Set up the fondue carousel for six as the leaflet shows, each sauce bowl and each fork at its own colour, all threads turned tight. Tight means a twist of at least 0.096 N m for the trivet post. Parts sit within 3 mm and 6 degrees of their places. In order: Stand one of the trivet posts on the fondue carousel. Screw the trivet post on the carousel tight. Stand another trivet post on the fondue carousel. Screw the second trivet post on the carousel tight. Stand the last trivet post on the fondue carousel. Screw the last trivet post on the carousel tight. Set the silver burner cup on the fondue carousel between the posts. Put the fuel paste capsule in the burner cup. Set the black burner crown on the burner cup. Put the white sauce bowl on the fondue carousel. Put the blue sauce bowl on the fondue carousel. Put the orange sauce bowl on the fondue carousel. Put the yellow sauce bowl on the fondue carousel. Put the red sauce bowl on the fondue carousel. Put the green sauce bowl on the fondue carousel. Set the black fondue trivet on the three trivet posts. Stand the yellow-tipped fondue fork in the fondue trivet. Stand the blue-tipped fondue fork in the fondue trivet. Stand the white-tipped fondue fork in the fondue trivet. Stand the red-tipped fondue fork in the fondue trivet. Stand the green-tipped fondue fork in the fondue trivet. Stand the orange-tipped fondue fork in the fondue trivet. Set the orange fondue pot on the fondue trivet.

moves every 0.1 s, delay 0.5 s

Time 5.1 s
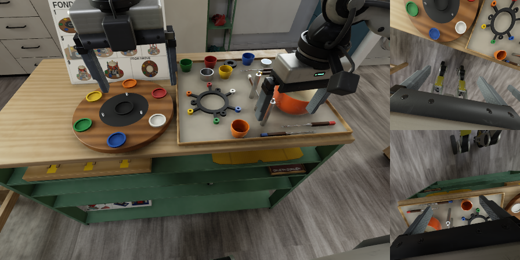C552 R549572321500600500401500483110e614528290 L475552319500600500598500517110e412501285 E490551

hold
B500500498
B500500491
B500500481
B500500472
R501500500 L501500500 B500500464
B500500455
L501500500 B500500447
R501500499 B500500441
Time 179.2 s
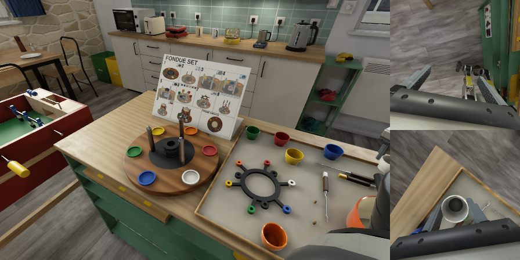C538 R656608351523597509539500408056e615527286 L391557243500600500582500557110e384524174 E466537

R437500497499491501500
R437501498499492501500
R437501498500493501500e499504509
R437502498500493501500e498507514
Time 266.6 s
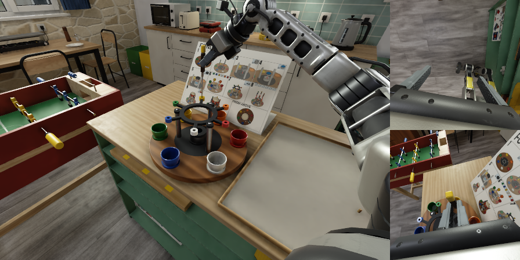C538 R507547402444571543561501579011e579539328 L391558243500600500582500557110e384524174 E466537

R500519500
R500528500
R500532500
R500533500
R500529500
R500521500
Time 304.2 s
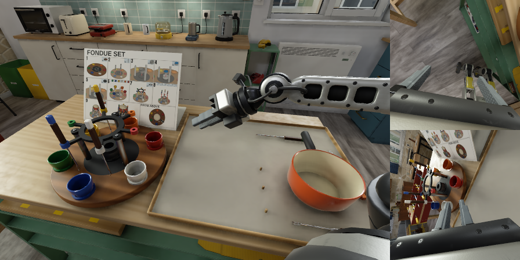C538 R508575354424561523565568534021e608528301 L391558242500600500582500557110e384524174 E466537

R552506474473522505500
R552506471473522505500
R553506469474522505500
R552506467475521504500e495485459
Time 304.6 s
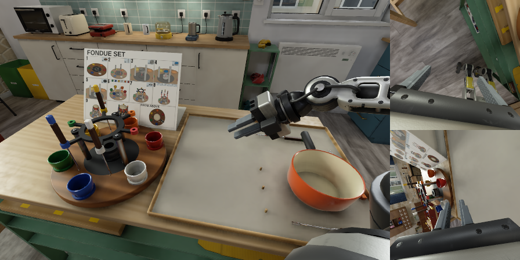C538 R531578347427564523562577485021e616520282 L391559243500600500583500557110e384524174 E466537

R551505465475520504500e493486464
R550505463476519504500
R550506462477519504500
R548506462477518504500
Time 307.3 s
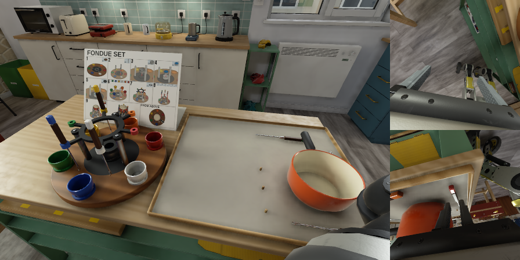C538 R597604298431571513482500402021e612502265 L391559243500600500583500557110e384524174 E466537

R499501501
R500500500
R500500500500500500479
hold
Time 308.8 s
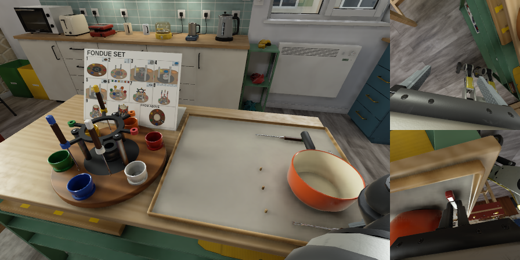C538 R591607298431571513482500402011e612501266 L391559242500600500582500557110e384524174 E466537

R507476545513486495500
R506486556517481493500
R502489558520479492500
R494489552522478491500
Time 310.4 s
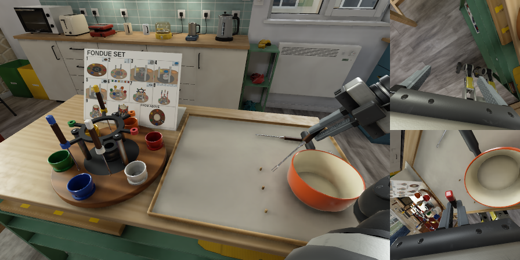C538 R566567333446581522569557456011e603486258 L391559243500600500582500557110e384524174 E466537

hold
B500500501
B500500508
B500500521
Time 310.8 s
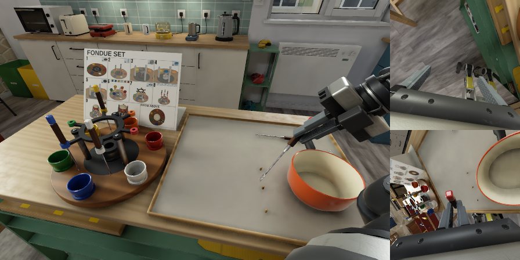C538 R558565330446581524574559467011e605490254 L391558242500600500582500557110e384524174 E466537

B500500537
R499500500 L500500499 B500500551
B500500561
L500500499 B500500568
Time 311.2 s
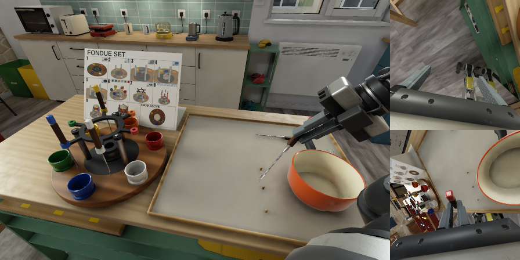C538 R558565330446581524574559467011e605490254 L391558242500600500582500557110e384524174 E466537

B500500571
B500500571
B500500567
R500500500 B500500559
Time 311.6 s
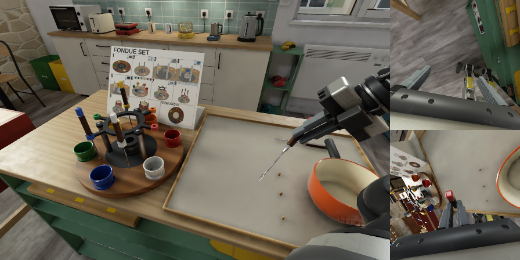C538 R558565330446581524574559467011e605490254 L391558242500600500582500557110e384525174 E466537

B500500548
B500500535
B500500520
R501500500 L500500501
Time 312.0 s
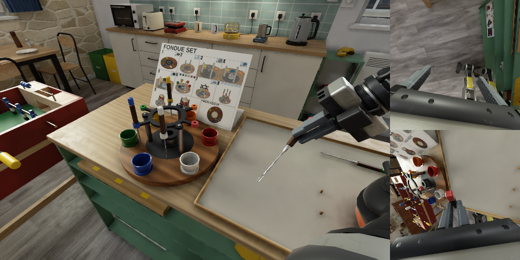C538 R558565330446581524574559467011e605490254 L391558242500600500582500557110e384525173 E466537

R501500499
L500500501
hold
hold
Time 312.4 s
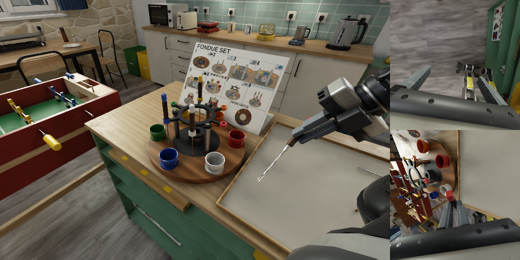C538 R558565330446581524574559467011e605490254 L391558242500600500583500556110e384525174 E466537

R496497510504496498500e505506507
R492494521508491496500e510512515
R487490534513486494500
R483487542518481493500
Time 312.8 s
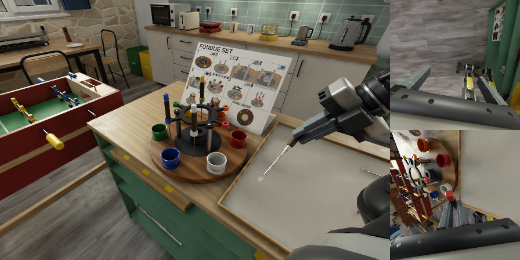C538 R558565330446581524574559467011e605490254 L391558243500600500583500557110e384524174 E466537

R479484545522478491500
R478483544524476490500
R477482539524475490500
R475481533524475490500
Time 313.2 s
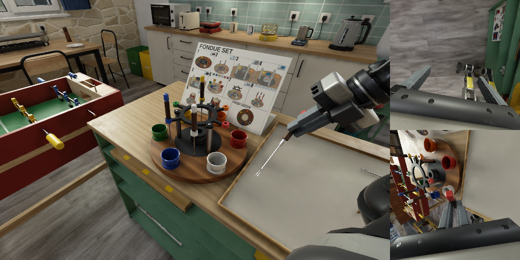C538 R554562338448581526580557483011e608493260 L391558243500600500583500557110e384524174 E466537

R469476527524475489500
R462471521524475490500
R461470506522477491500
R465474492519480492500
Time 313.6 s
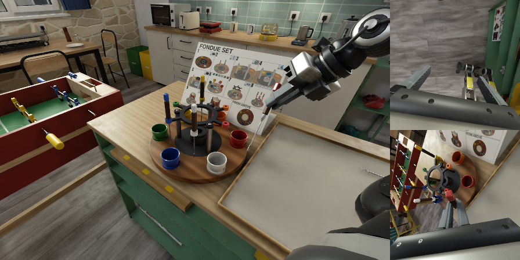C538 R545555356448578534585543531011e609498276 L391558243500600500583500557110e384524174 E466537

R477489489513487495500
R489504494506494498500
R497507498
hold
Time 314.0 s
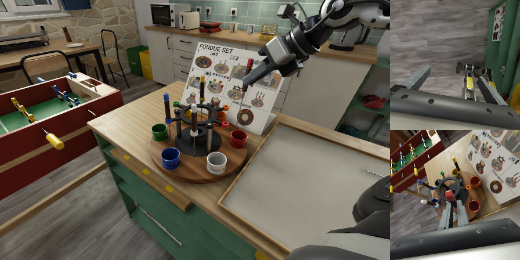C538 R528542364446573542568508573011e607501288 L391558242500600500583500557110e384524174 E466537

hold
hold
hold
hold
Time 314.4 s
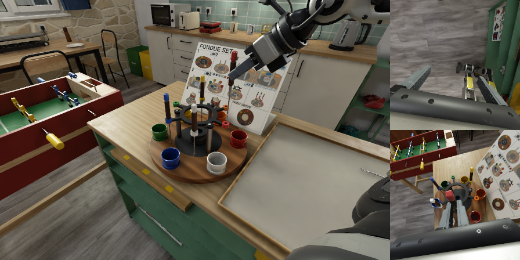C538 R524542362444571544561500579011e607501289 L391558243500600500583500557110e384524174 E466537

hold
R500501500
hold
R500503500
R500504500
R500506500
R500506500
R500506500
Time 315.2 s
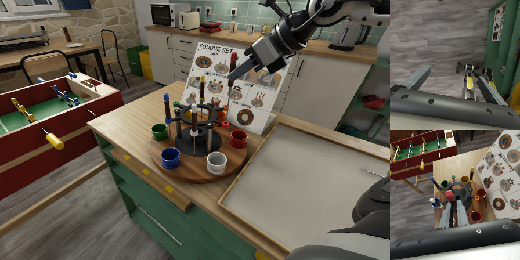C538 R524543362445571544562500579011e607501289 L391558243500600500582500557110e384524174 E466537

R500505500
R500505500
R500506500
R500506500
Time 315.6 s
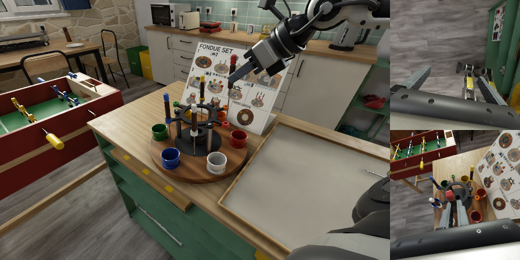C538 R524545362445571543562500579011e607501289 L391558243500600500582500557110e384524174 E466537

R500504500
hold
hold
hold
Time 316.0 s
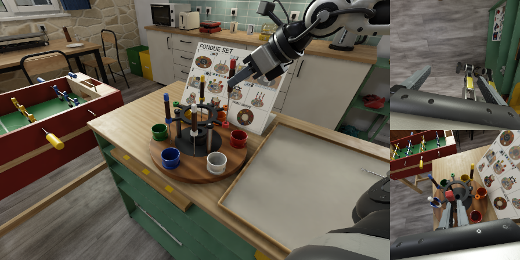C538 R524547362445571543562500579011e607501289 L391558243500600500582500557110e384524174 E466537

hold
R500509500
R500519500
R499528500
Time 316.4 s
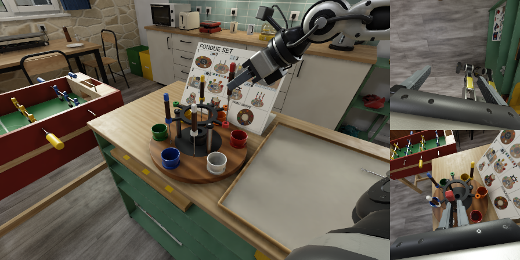C538 R524548362445571543562500579011e607501289 L391558243500600500582500557110e384524174 E466537

R500532500
R500532500
R500529499
R500521500
R500514500
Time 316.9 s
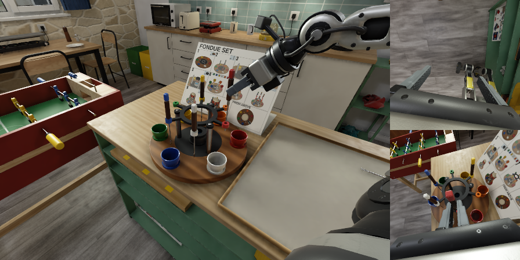C538 R524556362445571543561500579011e607502291 L391558243500600500583500557110e384524174 E466537

R500510500
R500508500
R500505500
hold
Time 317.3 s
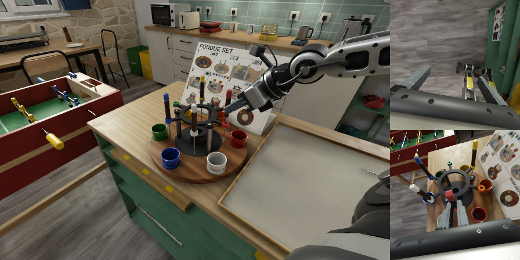C538 R523568362444571543561500579011e605503294 L391558243500600500583500557110e384524174 E466537

hold
hold
hold
R500500500500500500510
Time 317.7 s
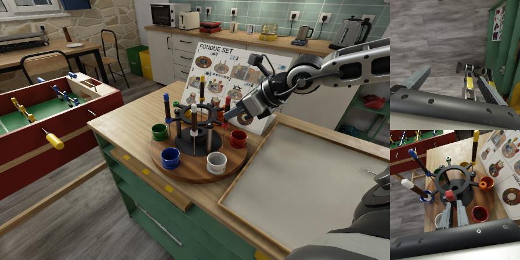C538 R523571362444571543562500579011e605503295 L391558243500600500582500557110e384524174 E466537

hold
hold
hold
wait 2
R506493496
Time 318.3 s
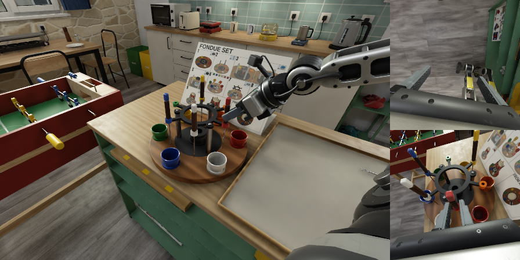C538 R523571362444571543562500579021e605503295 L391558243500600500582500557110e384524174 E466537

R514486492499501501500
R526482491496506503500
R537483492491512506500
R543491494489516507500
R543500495488517508500
R536505497485521510500
R530506498482525512500
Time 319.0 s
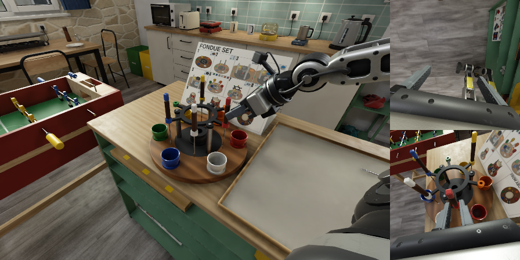C538 R528567359444571544563502578021e608501287 L391558243500600500583500557110e384524174 E466537

R530507497481527512500
R535508496481527512500
R542511495481527512500
R547513495481527512500
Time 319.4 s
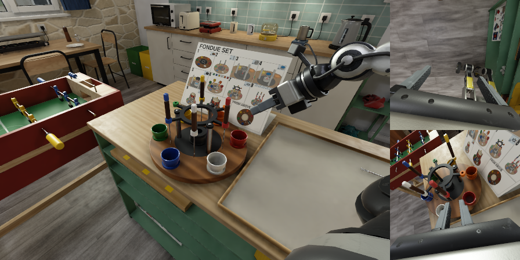C538 R547565357447572545580525554021e611501274 L391558243500600500583500557110e384524174 E466537

R549513495481527512500
R549513494481527512500
R549513494481526512500
R548514494481526512500
